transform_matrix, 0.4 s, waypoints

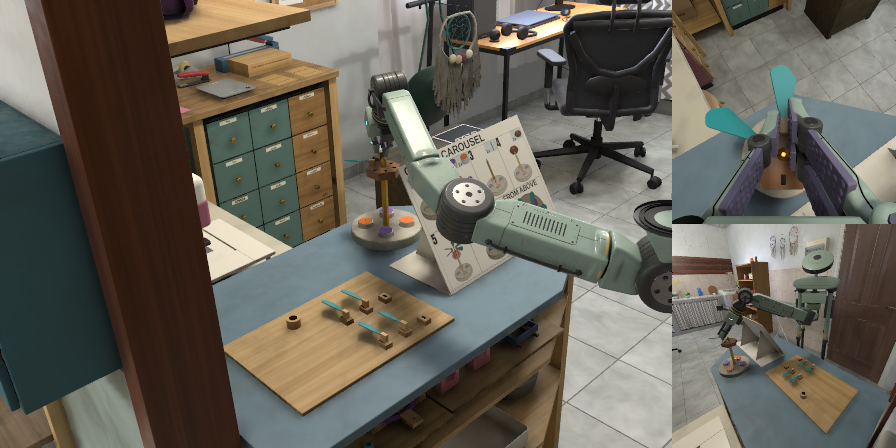R 845 -406 230, 27 -57 -78, -89 -45 2, 7. Base. Camera 397 1174 883, 31 -83 -46, -95 -31 -7
matrix: 0.359 -0.894 0.268 0.845 -0.691 -0.447 -0.568 -0.406 0.627 0.019 -0.779 0.230; gripper: 0.007
base: 0.000 0.000 0.000

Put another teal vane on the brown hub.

matrix: 0.359 -0.894 0.267 0.845 -0.691 -0.447 -0.567 -0.406 0.627 0.019 -0.779 0.218; gripper: 0.000
